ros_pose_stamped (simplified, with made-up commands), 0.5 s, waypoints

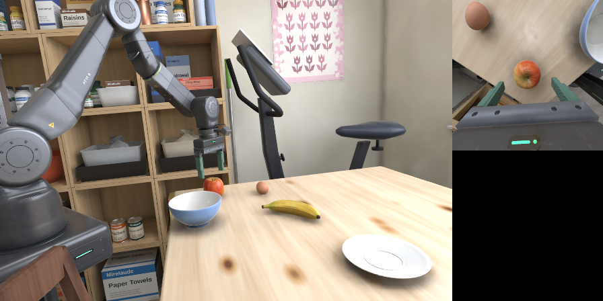R 139 536 95, 0 0 -100, 0 -100 0, 100. Camera 756 -169 338, -60 78 -18, 80 60 -8
pose: {position: {x: 0.1390, y: 0.5361, z: 0.0949}, orientation: {x: 1.000, y: 0.000, z: 0.001, w: 0.001}}
gripper: {position: 0.1000}

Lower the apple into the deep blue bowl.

pose: {position: {x: 0.1418, y: 0.5362, z: 0.0347}, orientation: {x: 1.000, y: 0.000, z: 0.000, w: 0.000}}
